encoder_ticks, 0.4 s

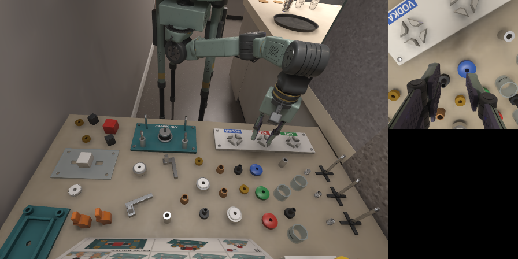R joints -73 110 79 62 77 109 24, 689 386 142, 0 -1 -100, 29 96 -1, 32. Torso joints 577. Base. Camera 1129 225 571, -68 -8 -73, -21 97 9
1218,3298,2944,2749,2920,3287,2320,32,577,0,0,2048

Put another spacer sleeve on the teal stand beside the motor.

1269,3277,3000,2511,2989,3271,2531,32,577,0,0,2048
